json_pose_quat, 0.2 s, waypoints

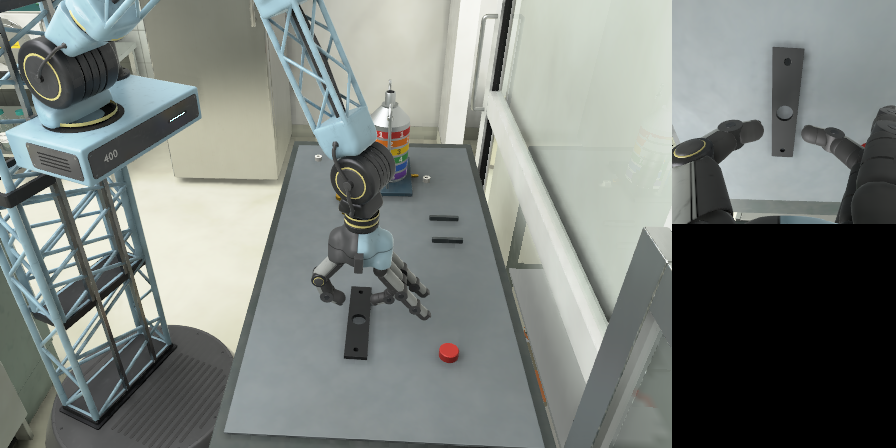R 696 -27 60, -1 -1 -100, 94 34 -2, 45, tips 0 -37 161, 30 120 161, 0 31 159, -30 120 161. Base. Camera 1009 -757 787, -36 74 -57, 90 43 -1
{"arm": {"position": [0.696, -0.027, 0.060], "rotation": [0.004, -0.572, -0.820, 0.006], "gripper": 0.045, "thumb": [0.000, -0.037, 0.161], "index": [0.030, 0.120, 0.161], "middle": [0.000, 0.031, 0.159], "ring": [-0.030, 0.120, 0.161]}, "base": [0.000, 0.000, 0.000]}

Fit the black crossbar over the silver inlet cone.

{"arm": {"position": [0.696, -0.026, 0.058], "rotation": [0.002, -0.572, -0.820, 0.006], "gripper": 0.048, "thumb": [0.000, -0.037, 0.159], "index": [0.030, 0.125, 0.157], "middle": [0.000, 0.034, 0.160], "ring": [-0.030, 0.124, 0.158]}}
